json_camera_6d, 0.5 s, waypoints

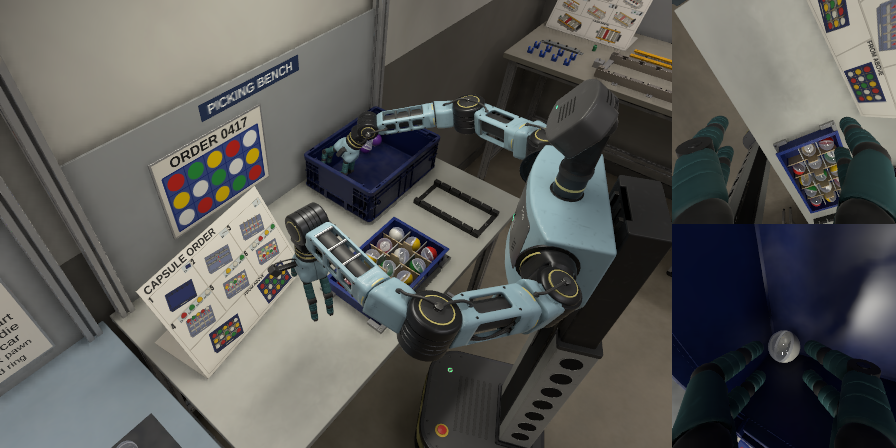R -13 -192 1671, -51 52 68, 63 77 -11, 42, tips 18 -29 131, 19 29 131, -19 29 131, -19 -29 131. L -56 152 1116, 0 69 72, -40 -66 64, 112, tips 18 66 131, 19 -66 131, -19 -66 131, -19 66 131. Base. Camera 1160, 0 -69 -72
{"right": {"position": [-0.013, -0.192, 1.671], "rotation": [0.584, -0.370, 0.722, 0.629, 0.769, -0.114], "gripper": 0.042, "thumb": [0.018, -0.029, 0.131], "index": [0.019, 0.029, 0.131], "middle": [-0.019, 0.029, 0.131], "ring": [-0.019, -0.029, 0.131]}, "left": {"position": [-0.056, 0.152, 1.116], "rotation": [-0.918, 0.287, -0.273, -0.396, -0.661, 0.637], "gripper": 0.112, "thumb": [0.018, 0.066, 0.131], "index": [0.019, -0.066, 0.131], "middle": [-0.019, -0.066, 0.131], "ring": [-0.019, 0.066, 0.131]}, "base": [0.000, 0.000, 0.000]}

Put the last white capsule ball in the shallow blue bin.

{"right": {"position": [-0.015, -0.189, 1.672], "rotation": [0.584, -0.370, 0.722, 0.623, 0.775, -0.108], "gripper": 0.042, "thumb": [0.018, -0.029, 0.131], "index": [0.019, 0.029, 0.131], "middle": [-0.019, 0.029, 0.131], "ring": [-0.019, -0.028, 0.131]}, "left": {"position": [-0.055, 0.152, 1.115], "rotation": [-0.918, 0.287, -0.273, -0.396, -0.662, 0.636], "gripper": 0.112, "thumb": [0.019, 0.066, 0.131], "index": [0.019, -0.066, 0.131], "middle": [-0.019, -0.065, 0.131], "ring": [-0.019, 0.066, 0.131]}, "base": [0.000, 0.000, 0.000]}
